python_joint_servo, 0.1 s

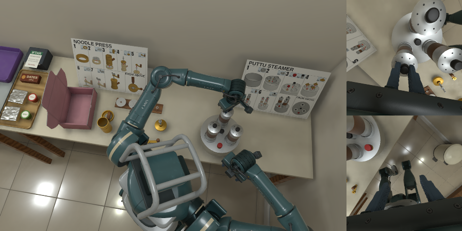R joints 127 51 -94 131 -55 93 -94, 279 -162 301, -1 1 -100, -9 -100 -1, 67. L joints 116 13 -104 76 -64 88 135, 497 32 279, 1 -1 -100, -97 25 -1, 18. Torso joints 398. Base. Camera -25 -127 1395, 27 27 -93, 70 -71 0
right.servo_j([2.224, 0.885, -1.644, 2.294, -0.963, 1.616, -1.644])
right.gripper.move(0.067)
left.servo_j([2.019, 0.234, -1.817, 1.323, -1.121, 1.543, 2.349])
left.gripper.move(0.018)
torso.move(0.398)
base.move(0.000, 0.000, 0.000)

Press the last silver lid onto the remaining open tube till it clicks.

right.servo_j([2.227, 0.885, -1.642, 2.293, -0.959, 1.618, -1.643])
left.servo_j([2.023, 0.232, -1.817, 1.323, -1.118, 1.551, 2.352])
left.gripper.move(0.000)
torso.move(0.397)
